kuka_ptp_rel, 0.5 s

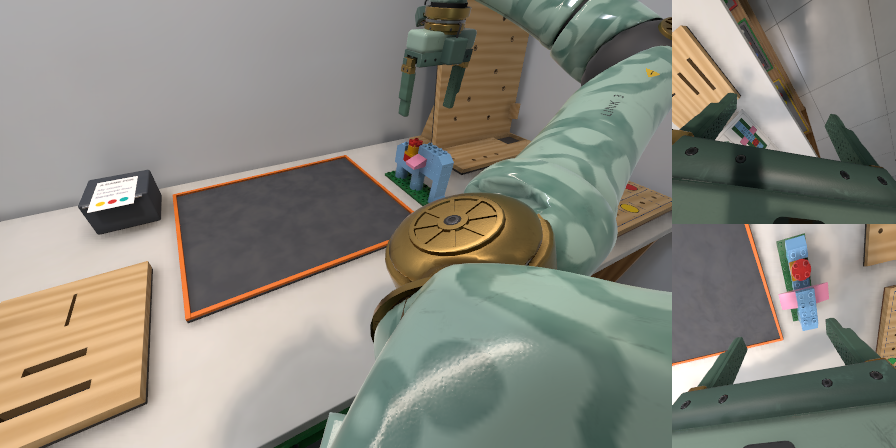R joints 85 130 -49 86 -128 139 -41, 203 -676 222, 1 -3 -100, -74 -67 1, 98. L joints 151 29 -100 98 163 -116 106, 510 110 236, 1 0 -100, 0 100 0, 110. Torso joints 112. Base. Head -73 39. Camera 206 -82 389, 23 -74 -64, -96 -29 0

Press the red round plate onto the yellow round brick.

R: PTP_REL {A1 -0.23, A2 1.62, A3 1.07, A4 2.43, A5 0.91, A6 1.00, A7 0.87}
L: PTP_REL {A1 0.02, A2 0.07, A3 0.01, A4 0.07, A5 0.00, A6 0.00, A7 0.01}
